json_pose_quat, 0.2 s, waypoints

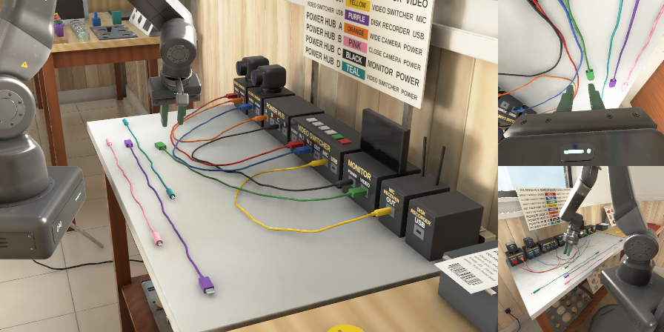R 349 272 82, -16 42 -89, -93 -36 0, 28. Camera 549 -1052 534, -1 92 -40, 100 1 0
{"arm": {"position": [0.349, 0.272, 0.082], "rotation": [0.132, -0.802, 0.550, 0.191], "gripper": 0.028}}

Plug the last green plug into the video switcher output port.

{"arm": {"position": [0.334, 0.285, 0.078], "rotation": [0.116, -0.841, 0.488, 0.200]}}
